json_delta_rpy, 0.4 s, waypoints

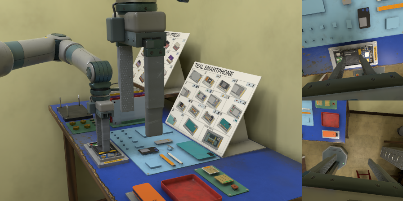R 389 -349 1118, 0 0 -100, 0 -100 0, 128. L 449 247 835, 0 0 -100, 8 -100 0, 53. Base. Camera 219 -871 1285, 33 91 -25, 94 -35 -2

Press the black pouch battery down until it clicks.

{"right": {"position": {"x": 0.0, "y": 0.2, "z": -0.4}}, "left": {"position": {"x": 1.9, "y": -0.7, "z": -6.0}, "rotation": {"roll": 0.1, "pitch": -0.1, "yaw": -0.1}, "grip": 0.39}, "base": {"forward": -0.1, "left": -0.1, "turn_left": 0.0}}
